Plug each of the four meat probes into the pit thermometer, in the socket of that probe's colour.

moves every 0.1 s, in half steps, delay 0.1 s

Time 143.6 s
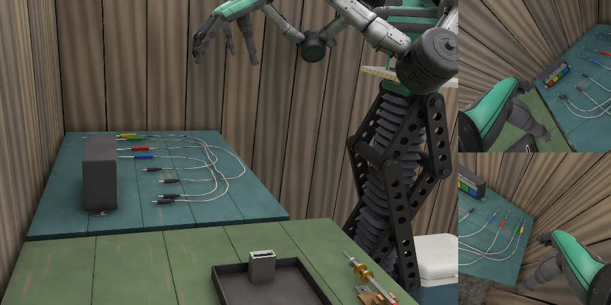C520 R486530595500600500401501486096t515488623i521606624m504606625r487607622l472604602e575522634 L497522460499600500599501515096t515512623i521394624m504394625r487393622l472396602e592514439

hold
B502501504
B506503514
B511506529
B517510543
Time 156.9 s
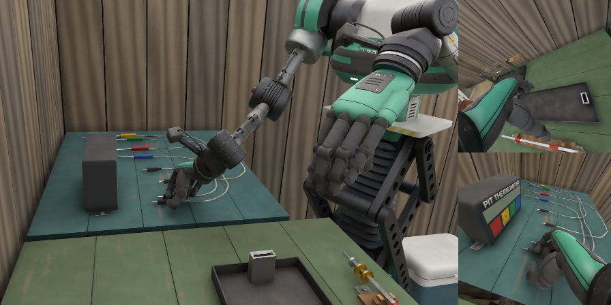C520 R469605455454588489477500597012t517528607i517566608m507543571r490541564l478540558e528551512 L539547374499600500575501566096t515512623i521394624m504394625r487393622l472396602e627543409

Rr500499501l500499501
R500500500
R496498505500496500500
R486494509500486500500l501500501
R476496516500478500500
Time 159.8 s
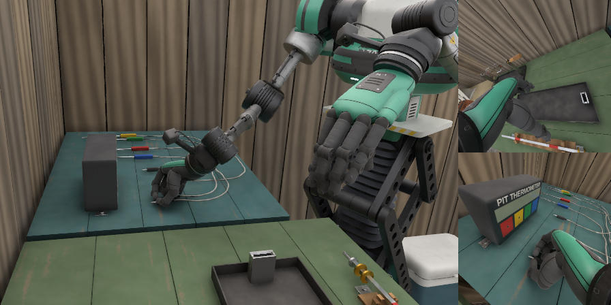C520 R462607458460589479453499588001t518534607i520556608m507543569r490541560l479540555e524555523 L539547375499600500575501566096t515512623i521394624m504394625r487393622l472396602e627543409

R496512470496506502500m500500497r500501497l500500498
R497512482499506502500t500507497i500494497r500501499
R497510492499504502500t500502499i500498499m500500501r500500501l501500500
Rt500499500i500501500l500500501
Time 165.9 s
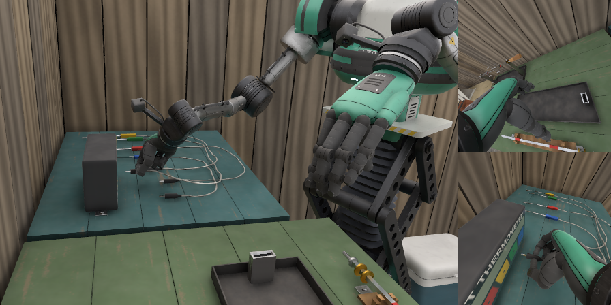C520 R446599481456588485477505597001t517534606i519556608m506545565r490542557l478542552e517554534 L539547374499600500575501566096t515512623i521394624m504394625r487393622l472396602e627544409

R481498494500504500500
R484498494
R488498495
hold
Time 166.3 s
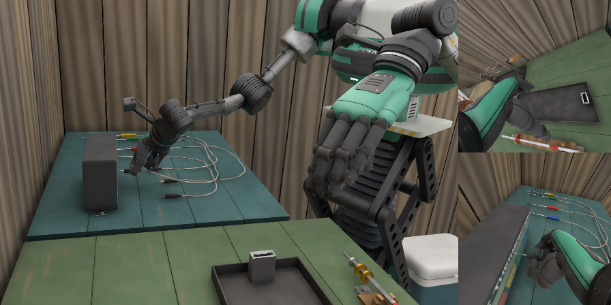C520 R442599479455588487481505598001t517534606i519556608m506545565r490542557l478542552e515552530 L539547374499600500575501566096t515512623i521394624m504394625r487393622l472396602e627543409

R497498500
hold
hold
hold
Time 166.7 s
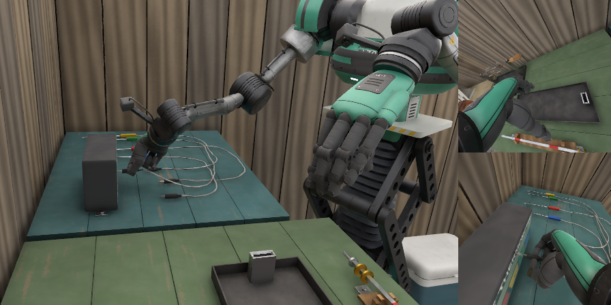C520 R441598479455588486481505598001t517534606i519556608m506545565r490542557l478542552e515551530 L539547374499600500575501566096t515512623i521394624m504394625r487393622l472396602e627544409

hold
Rt501505498i501495497r500500501l501499501
R497500500t502509495i502491494m500499501
R496500499t502515492i502486491
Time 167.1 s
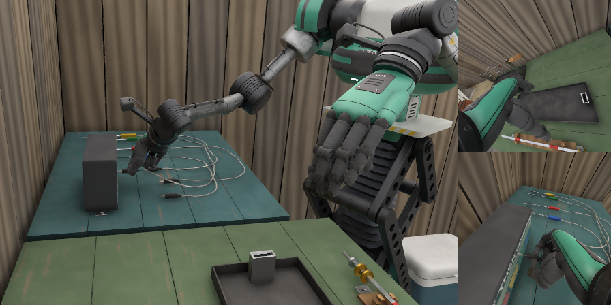C520 R441598479455588486481505598001t517534606i519556608m506545565r490542558l478541552e515551530 L539547374499600500575501566096t515512623i521394624m504394625r487393622l472396602e627544409

R493500496t502515492i502486491m500500499r500500499l500501499
R491498495i501485491m500501498r500501498
R487498494t503518489i502482488
R484498494t503521487i503480486l500500499
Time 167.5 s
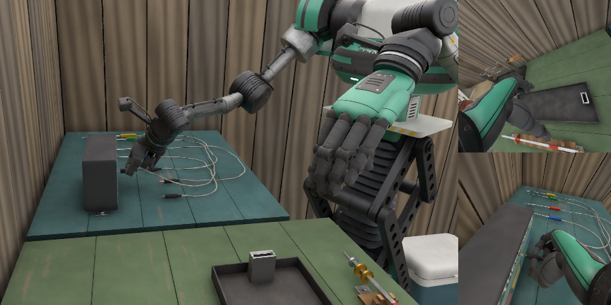C520 R440599479455588487481505598000t518535606i520556608m506545564r490543557l478542552e515551529 L539547374499600500575501566096t515512623i521394624m504394625r487393622l472396602e627544409

R482498493t504524484i504478483m500500499r500500499
R481498491t505526482i506475480
R481498491t506528478i507473476
R484498491t506529478i507472475
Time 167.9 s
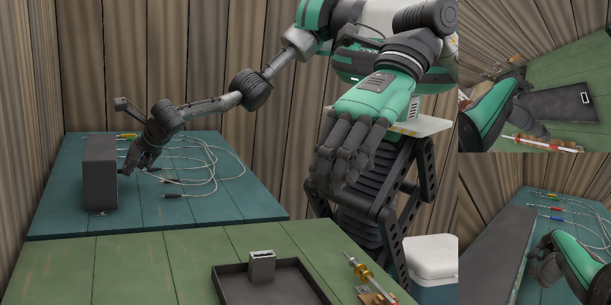C520 R438599478456589487481505598000t516536606i518556608m506545563r490543556l478541551e514549526 L539547374499600500575501566096t515512623i521394624m504394625r487393622l472396602e627544409

hold
R484496494
R484498494
hold
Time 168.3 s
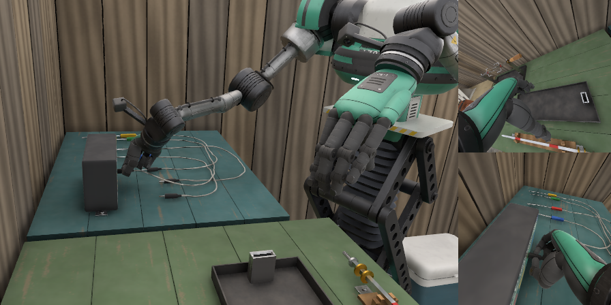C520 R438599478455589487481505598000t515538605i518558609m506545563r490543556l478541551e514548526 L540547374499600500575501566096t515512623i521394624m504394625r487393622l472396602e627544409

hold
R494500500
R503500503t506521485i506476482
R505500504t502508495i502490495
Rt499500499i500501500
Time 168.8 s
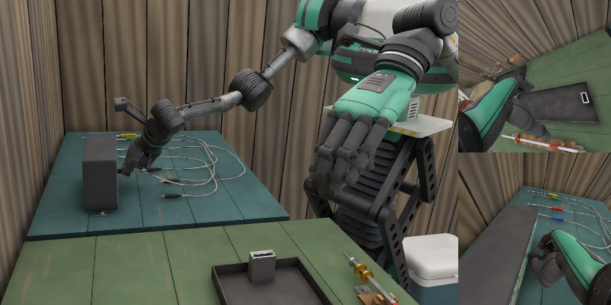C520 R438599478455588486481505598000t516538605i518558609m506545563r490543556l478541551e514549526 L539547374499600500575501566096t515512623i521394624m504394625r487393622l472396602e627543409

Rt499499499
Rt499499499i499503500
Rt500498500i500502500
Rt500496500i499504499m500500502r500499501l500499501
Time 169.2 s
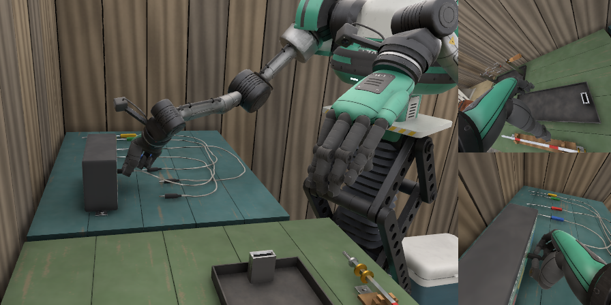C520 R438599478455588486481505598002t515536605i518560609m506545563r490543556l478541551e514549527 L539547374499600500575501566096t515512623i521394624m504394625r487393622l472396602e627543409

Rt502495501m500499506r500500503l501499504
Rt502497501m500500506r500499504l500499503
Rt502499501i500500499m500500506r500497505l501499505
Ri500499500m500500505r500498506l501499504
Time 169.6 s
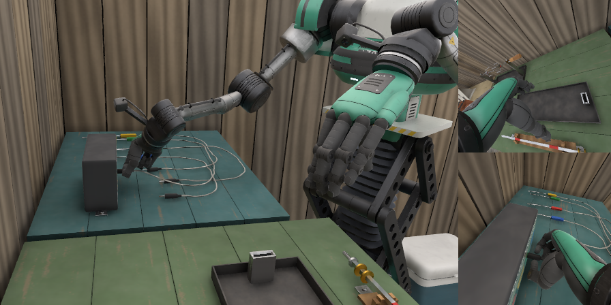C520 R438599478455588487481505598008t516531606i518563608m506544568r490542559l478540554e514549527 L539547374499600500575501566096t515512623i521394624m504394625r487393622l472396602e627544409

R503492500m500499504l501499504
R507484501m500499503r500501503l500500502
R518472507m500500502r500500502l500500502
R529466515502498501500t501497500i500503500
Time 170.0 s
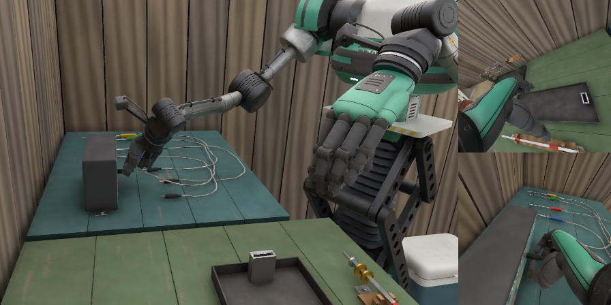C520 R439597478455588486481505598007t517531606i518563608m506543573r490540565l479539559e514550527 L539547374499600500575501566096t515512623i521394624m504394625r487393622l472396602e627544409

R550468525502496501500t500497500
R569478533504494501500e514530563
R587490541504492501500
R592498543506490502500
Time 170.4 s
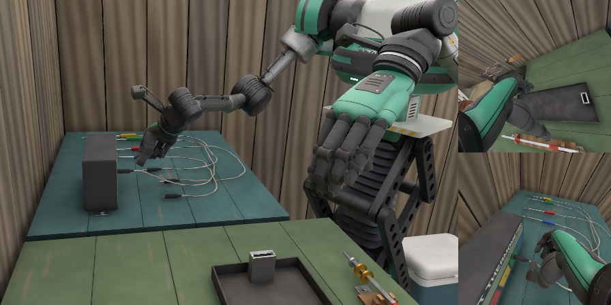C520 R448591482455588486478504598011t517528606i518566608m506544574r490540566l479539560e516554536 L539547374499600500575501566096t515512623i521394624m504394625r487393622l472396602e627544409

R589510540504490501500e558546558
R579520537504492501500e575548541
R562534530e576542526
R544540522e562530517
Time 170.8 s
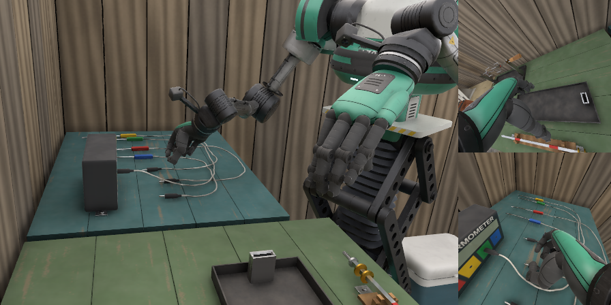C520 R466593490455588486471501596012t517528606i518566608m506544574r490540566l479539560e527563548 L539547374499600500575501566096t515512623i521394624m504394625r487393622l472396602e627544409

R528536514e546520508
R518526507e531512503
R507512504e516506500
hold
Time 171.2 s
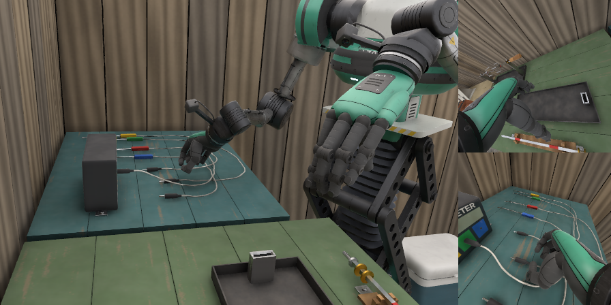C520 R472599493455588486471501596012t517528606i518566608m506544574r490540566l479539560e536567551 L539547374499600500575501566096t515512623i521394624m504394625r487393622l472396602e627543409

hold
R501500498
hold
hold
R490506496
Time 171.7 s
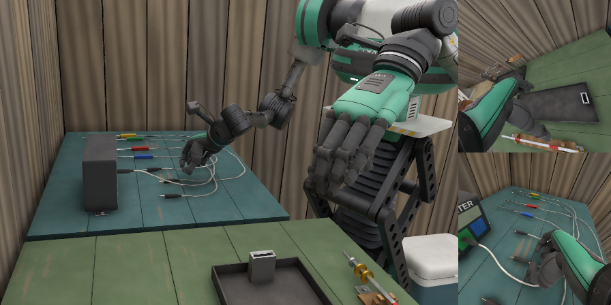C520 R473600493455588486471500596012t517528606i518566608m506544574r490540566l479539560e537568551 L539547374499600500575501566096t515512623i521394624m504394625r487393622l472396602e627544409

R481512491500498500500
R468520485
R465526483501498498500
R472528486
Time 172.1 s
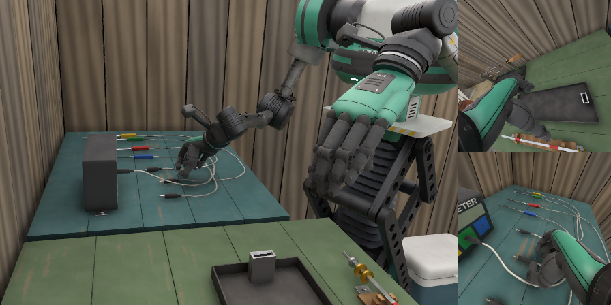C520 R469602492455588486470500595012t517528606i518566608m506544574r490540566l479539560e536567549 L539547374499600500575501566096t515512623i521394624m504394625r487393622l472396602e627544409

R485528493500498500500
R494522498
R500516500
hold
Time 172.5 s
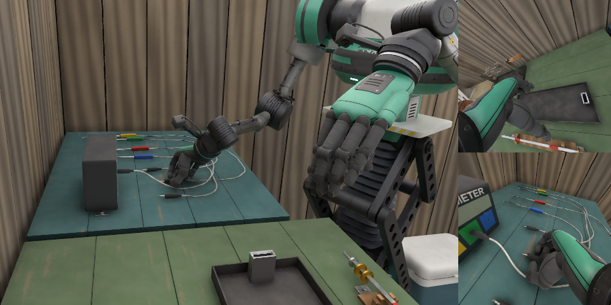C520 R465608490456588486469500595012t517528606i518566608m506544574r490540566l479539560e535567546 L539547374499600500575501566096t515512623i521394624m504394625r487393622l472396602e627544409

hold
Rt500502500i500497500
Rt500505500i500495500
hold
Ri500495500
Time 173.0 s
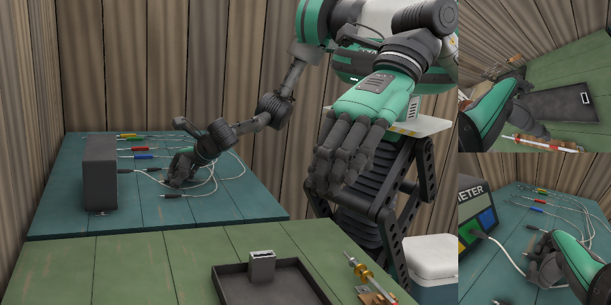C520 R465608490455588486469500595009t518530606i518564608m506544574r490540566l479539560e535567546 L539547374499600500575501566096t515512623i521394624m504394625r487393622l472396602e627544409

Ri501495500
Rt500502500
Rt500502500i501495500
Rt500499500i499500500
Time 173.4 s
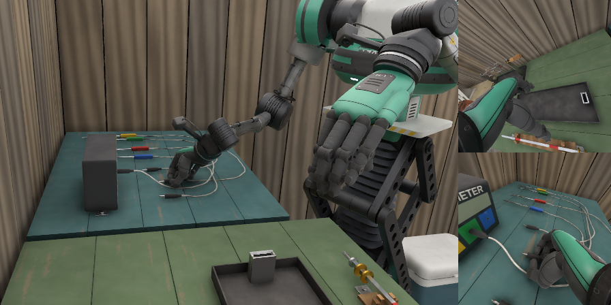C520 R465609490455588486469500595003t518533606i519558608m506544574r490540566l479539560e535567546 L539547374499600500575501566096t515512623i521394624m504394625r487393622l472396602e627544409

Rt500502499i500497499m500500499r500500499l500500499
Rt500506497i501494497m500500497r500500497l501500497
R500502500t500508497i501492497
R500502500m500500497r500500497l501501497
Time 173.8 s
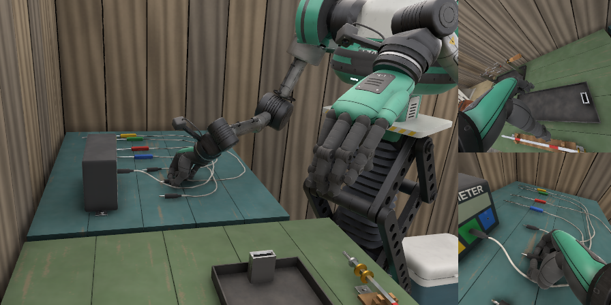C520 R465609490455588486469500595001t518534606i519557607m506544573r490540565l479539559e535567546 L539547374499600500575501566096t515512623i521394624m504394625r487393622l472396602e627544409

Ri501493497m500500497r500500497l501500497
Rt501507497m500500497r500500497
Rm500500497r500500497l500500498
Rm500500497r500500497l500500498
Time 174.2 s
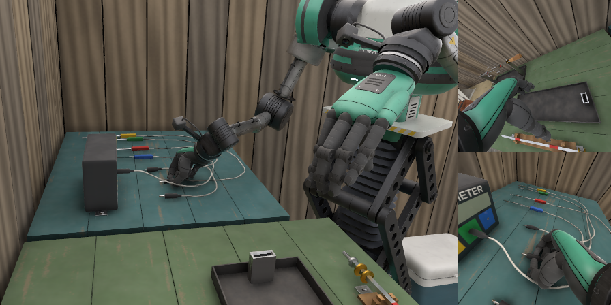C520 R465609490455588486469500595000t518535606i519556607m506544569r490540561l479539555e535567546 L539547374499600500575501566096t515512623i521394624m504394625r487393622l472396602e627544409

R500496500
R500482500m500500497r500501498l500501498
R498460499t500506497i501494497m500500497
R497438492t500503498i501496498
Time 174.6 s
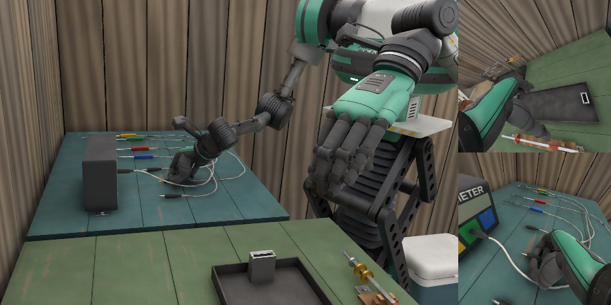C520 R465607490456588486469500595000t518535606i519556608m506544566r491540558l479540553e535567546 L539547374499600500575501566096t515512623i521394624m504394625r487393622l472396602e627544409

R491432474497502500500t500503499i501497499m500501499r499502499l500501499e477486478
R482440450491502498500m500501500r499502500l500501500
R473462424485504495500i500497498m500500501
R466484405480506493500
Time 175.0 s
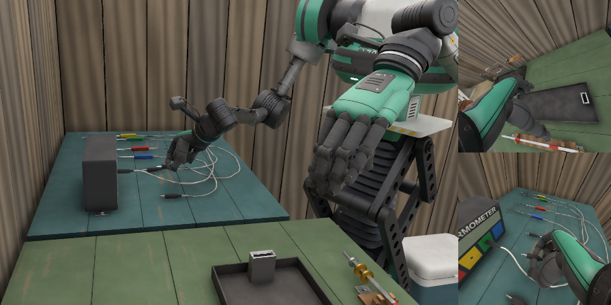C520 R464595485455588484470502595001t518534606i519556608m506545564r490542557l478541552e531565542 L539547374499600500575501566096t515512623i521394624m504394625r487393622l472396602e627543409

R468498403481506494500
R470508418485504495500t501504498i501495498
R475516441490502496500t501505497i501495497m500501499r500500499
R479522458t501506497i501494497l500500499
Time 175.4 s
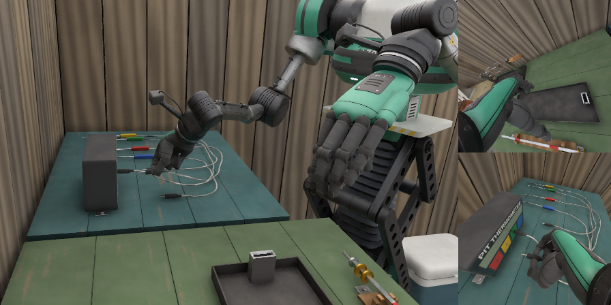C520 R457594466458588475474515596001t518534606i519556608m506544564r490542557l478542552e528558525 L539547374499600500575501566096t515512623i521394624m504394625r487393622l472396602e627543409

R482520471t500507497r500501499
R487516481i502493496m500500499r500501499
R492510488
Rt501505498i501495498
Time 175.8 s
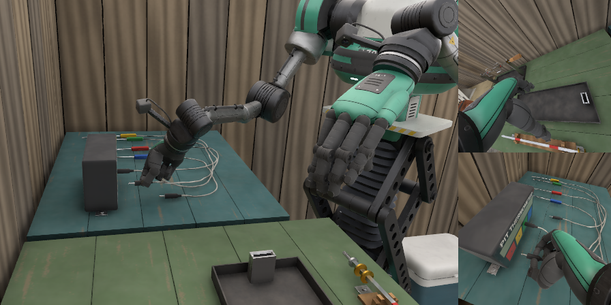C520 R453598460459587474475517595001t517535606i519556608m506545563r490543556l478542551e526554518 L539547374499600500575501566096t515512623i521394624m504394625r487393622l472396602e627543409

Rt501503499i500497499
Rm500500501r500500501l501500501
Ri500497498m500500502r500499501
R499500502t501503498
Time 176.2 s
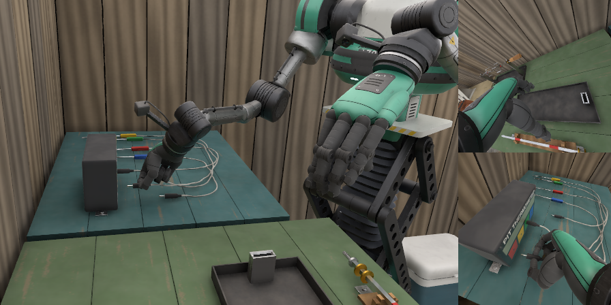C520 R453599459459587473475517595001t517534606i519556608m506545563r490543556l478542551e526553517 L539547374499600500575501566096t515512623i521394624m504394625r487393622l472396602e627543409

R490500499500506500500
R483500498500512500500
R478500494500514500500
R478500494500510500500
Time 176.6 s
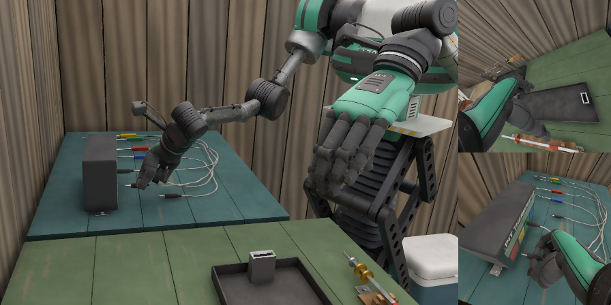C520 R451599459458587475479517596001t518534606i519556608m506545565r490542557l479542552e525551515 L539547374499600500575501566096t515512623i521394624m504394625r487393622l472396602e627543409

R484498494
R487498497
hold
hold
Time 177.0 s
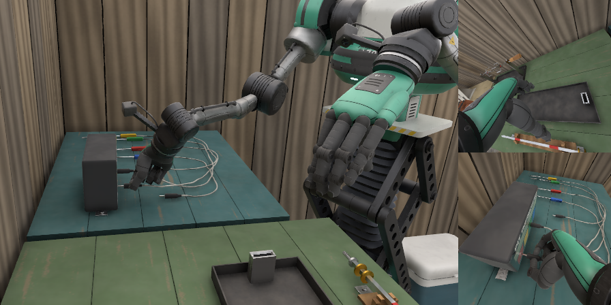C520 R447599458457587477483517597001t518534606i519556608m506545565r490542557l479542552e523547511 L539547374499600500575501566096t515512623i521394624m504394625r487393622l472396602e627543409

hold
Rt501504498i501495498m500499501r500500501l500499501
R497500500t501509495i501491495
R496500499t502514492i503487491
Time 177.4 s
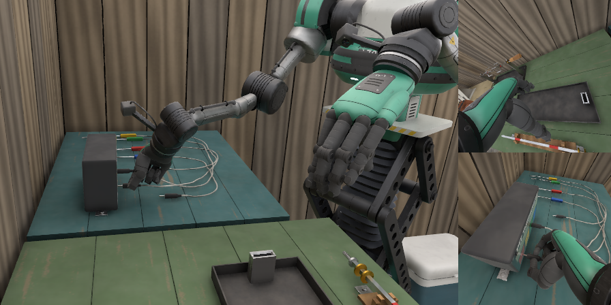C520 R447599458457587477483517597001t518534606i519556608m506545565r490542558l479541552e523547511 L539547374499600500575501566096t515512623i521394624m504394625r487393622l472396602e627543409

R491500498t502515492i503486491m500501499r500501499l500501499
R488498495t503518490i504484489m500501498r500501498
R485498495t503521487i504481486
R481498494t504523485i505479484l500500499
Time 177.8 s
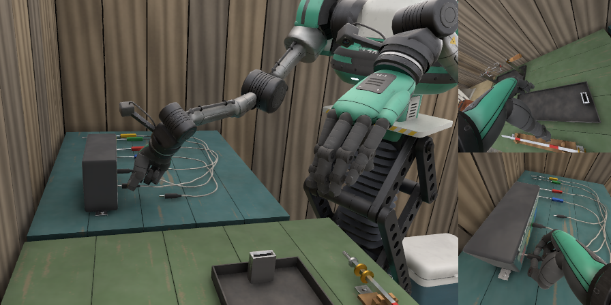C520 R446599457457587477483517597000t517535606i519556607m507545564r490543557l478541552e522546510 L539547374499600500575501566096t515512623i521394624m504394625r487393622l472396602e627543409

R481500494t504525482i506476481m500500499
R480496493t505528480i506474478
R477496493t506528479i507473476
R477496493r500500499
